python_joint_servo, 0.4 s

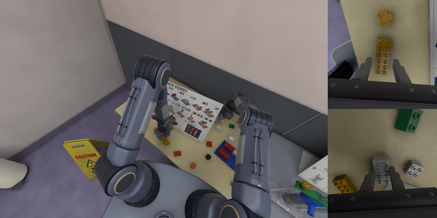R joints 0 84 -20 35 11 64 65, 658 -185 32, -6 18 -98, -95 -30 0, 31. L joints -20 57 -20 120 -18 8 85, 365 149 48, -1 0 -100, 85 -53 0, 46. Torso joints 583. Base. Camera 44 26 828, 55 21 -81, 35 -94 0
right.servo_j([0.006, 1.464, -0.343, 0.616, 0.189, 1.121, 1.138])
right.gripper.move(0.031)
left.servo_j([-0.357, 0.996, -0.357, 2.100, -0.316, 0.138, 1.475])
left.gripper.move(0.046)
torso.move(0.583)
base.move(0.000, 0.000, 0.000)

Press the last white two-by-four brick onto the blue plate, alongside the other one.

right.servo_j([-0.004, 1.190, -0.367, 0.972, 0.208, 1.017, 1.167])
right.gripper.move(0.021)
